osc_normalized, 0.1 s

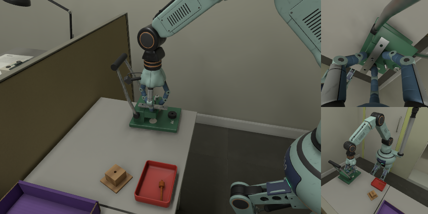R 525 -84 101, 0 0 -100, 7 -100 0, 42, tips 0 -29 146, 25 15 146, -25 15 146. Base. Camera 325 568 557, 21 -79 -57, -97 -26 0

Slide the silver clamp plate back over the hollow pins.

[0.002, -0.001, -0.003, 0.000, 0.000, 0.000, 0.71, 0.000, 0.007, 0.000, 0.000, 0.000, 0.000, 0.000, 0.000, 0.000, 0.000, 0.000, 0.000]
